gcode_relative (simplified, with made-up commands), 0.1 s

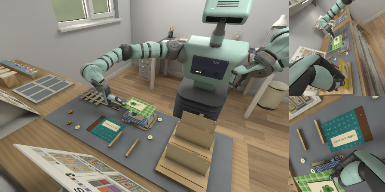R 579 -289 926, -31 91 -27, 22 -21 -95, 0, tips 13 36 104, 18 43 105, 5 43 105. L 384 126 1053, 0 0 -100, -54 84 0, 0, tips 12 -34 104, 18 -42 105, 4 -41 105. Base. Camera 979 37 1345, -72 -38 -58, -48 88 2

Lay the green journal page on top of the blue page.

T1 G91 G1 X-3.8 Y-0.8 Z-5.9 A-0.4 B2.2 C-0.3 S0.2
